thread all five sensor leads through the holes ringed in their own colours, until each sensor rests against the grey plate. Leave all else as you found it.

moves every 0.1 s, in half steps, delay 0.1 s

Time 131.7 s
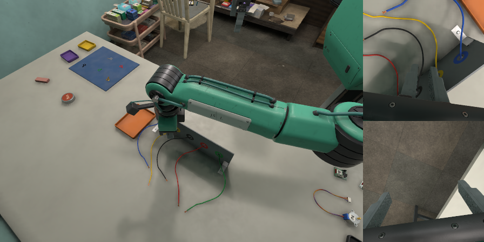C556 R548595428500600500498500400110e584555512 L488623325500600500499500600018e576573293

L526414507500476500500e507456495
L544426514500458500500e514468481
L557436517500446500500e518472473
L560438520501442498500e519474475
L560440520501442498500e521474476
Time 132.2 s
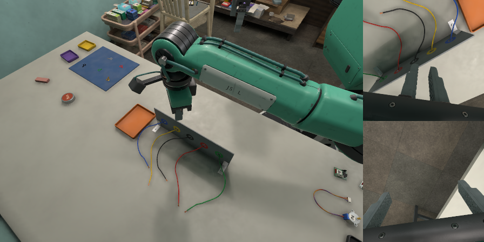C556 R548595428500600500498500400110e584555512 L498604328499600500462500593018e581563286

L558440521501442498500e520474480
L550448519501450498500
L538462514501464498500
L522480508500480500500
L510492504500492500500
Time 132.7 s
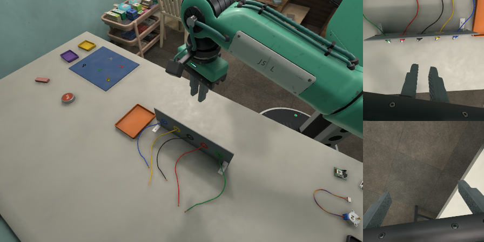C556 R548595428500600500498500400110e584555512 L509593332499600500431499572018e585558281

L504498501
hold
hold
hold
hold
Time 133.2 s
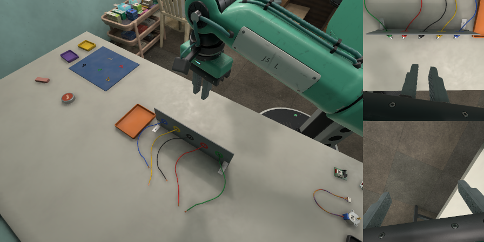C556 R548595428500600500498500400110e584555512 L509593332499600500430499571018e585558281

hold
hold
hold
hold
hold
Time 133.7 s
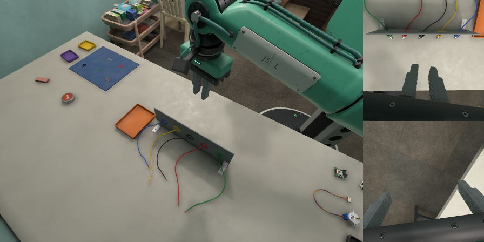C556 R548595428500600500498500400110e584555512 L509593332499600500430499571018e585558281

done
